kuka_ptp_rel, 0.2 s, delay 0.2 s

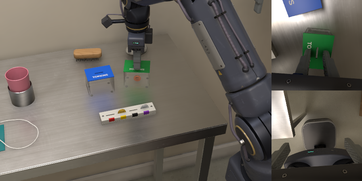R joints -51 24 -10 83 -11 87 43, 377 6 300, 0 0 -100, 0 -100 0, 110. L joints 5 37 -12 80 -14 60 63, 529 344 79, -1 0 -100, 94 -34 0, 24. Torso joints 513. Camera -399 620 782, 73 -21 -64, -28 -96 0

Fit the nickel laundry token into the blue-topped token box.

L: PTP_REL {A1 -1.13, A2 -2.89, A3 -0.60, A4 1.49, A5 -0.38, A6 1.23, A7 1.13}
